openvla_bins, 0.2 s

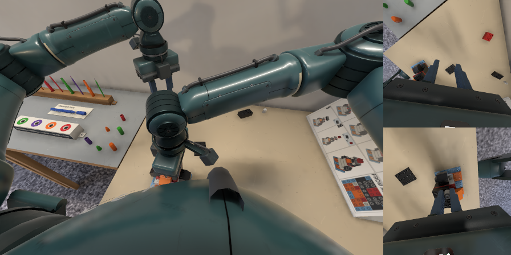R -42 113 391, 0 64 76, -22 75 -63, 15. L -91 -107 460, 1 65 76, 82 -45 37, 39. Base. Head 10 50. Camera 494, 0 -64 -76

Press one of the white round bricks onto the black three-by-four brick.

128 129 129 128 128 128 0 128 128 128 128 128 128 89 128 128 128 128 128
